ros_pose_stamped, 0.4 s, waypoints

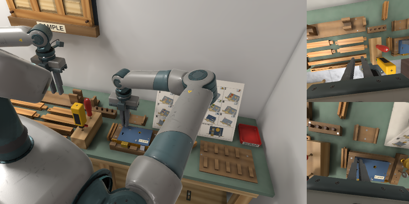R 531 91 82, -1 0 -100, 28 -96 0, 8. L 426 386 231, -1 0 -100, 28 -96 0, 24. Base. Camera -41 -332 805, 69 34 -64, 47 -88 5
right_pose: {position: {x: 0.5313, y: 0.0911, z: 0.0825}, orientation: {x: 0.990, y: 0.143, z: -0.003, w: 0.001}}
right_gripper: {position: 0.0080}
left_pose: {position: {x: 0.4256, y: 0.3855, z: 0.2313}, orientation: {x: 0.990, y: 0.141, z: -0.004, w: 0.001}}
left_gripper: {position: 0.0245}
base: {forward: 0.0000, left: 0.0000, turn_left: 0.000}

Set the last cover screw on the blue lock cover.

right_pose: {position: {x: 0.5306, y: 0.0914, z: 0.0743}, orientation: {x: 0.990, y: 0.143, z: -0.003, w: 0.001}}
right_gripper: {position: 0.0000}
left_pose: {position: {x: 0.4257, y: 0.3853, z: 0.2313}, orientation: {x: 0.990, y: 0.141, z: -0.004, w: 0.001}}
